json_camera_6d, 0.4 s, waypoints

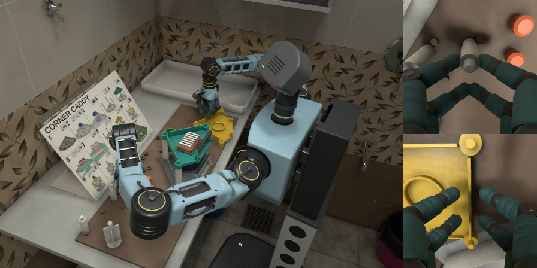R 29 -100 1468, -4 78 62, -67 -48 56, 20, tips 19 -18 131, 19 18 131, -19 18 131, -19 -18 131. L -237 174 1105, -4 78 63, 95 -17 28, 15, tips 19 15 130, 19 -16 130, -19 -5 126, -19 5 126. Base. Camera 904, 4 -78 -63
{"right": {"position": [0.029, -0.100, 1.468], "rotation": [-0.740, 0.395, -0.544, -0.672, -0.479, 0.565], "gripper": 0.020, "thumb": [0.019, -0.018, 0.131], "index": [0.019, 0.018, 0.131], "middle": [-0.019, 0.018, 0.131], "ring": [-0.019, -0.018, 0.131]}, "left": {"position": [-0.237, 0.174, 1.105], "rotation": [-0.322, -0.605, 0.728, 0.946, -0.172, 0.276], "gripper": 0.015, "thumb": [0.019, 0.015, 0.130], "index": [0.019, -0.016, 0.130], "middle": [-0.019, -0.005, 0.126], "ring": [-0.019, 0.005, 0.126]}, "base": [0.000, 0.000, 0.000]}

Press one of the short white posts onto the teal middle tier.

{"right": {"position": [0.029, -0.100, 1.468], "rotation": [-0.740, 0.396, -0.544, -0.672, -0.479, 0.565], "gripper": 0.020, "thumb": [0.019, -0.018, 0.131], "index": [0.019, 0.018, 0.131], "middle": [-0.019, 0.018, 0.131], "ring": [-0.019, -0.018, 0.132]}, "left": {"position": [-0.233, 0.159, 1.099], "rotation": [-0.323, -0.603, 0.729, 0.946, -0.173, 0.276], "gripper": 0.000, "thumb": [0.019, -0.006, 0.120], "index": [0.019, 0.018, 0.111], "middle": [-0.019, 0.015, 0.114], "ring": [-0.019, -0.016, 0.113]}, "base": [0.000, 0.000, 0.000]}
